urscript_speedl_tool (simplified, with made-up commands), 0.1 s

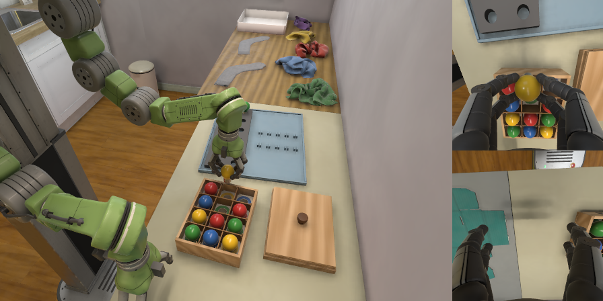R -167 636 247, 0 100 0, 23 0 97, 126, tips 18 -74 147, 18 74 147, -18 74 147, -18 -74 147. L 6 658 624, -1 100 1, 96 1 -29, 26, tips 19 21 146, 18 -21 146, -18 -21 146, -18 22 146. Base. Camera 784, 0 67 74, 100 0 0

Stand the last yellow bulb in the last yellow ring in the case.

right: speedl(in_tool([0.000, 0.000, 0.000, 0.00, 0.00, 0.00]), a=5)
right: rq_move(0)
right: set_thumb([0.000, 0.000, 0.000])
right: set_index([0.000, 0.000, 0.000])
right: set_middle([0.000, 0.000, 0.000])
right: set_ring([0.000, 0.000, 0.000])
left: speedl(in_tool([-0.089, 0.028, 0.029, 0.00, 0.00, 0.00]), a=5)
left: rq_move(231)
left: set_thumb([0.000, 0.000, 0.000])
left: set_index([0.000, 0.000, 0.000])
left: set_middle([0.000, 0.000, 0.000])
left: set_ring([0.000, 0.000, 0.000])
set_base([0.000, 0.000, 0.00])
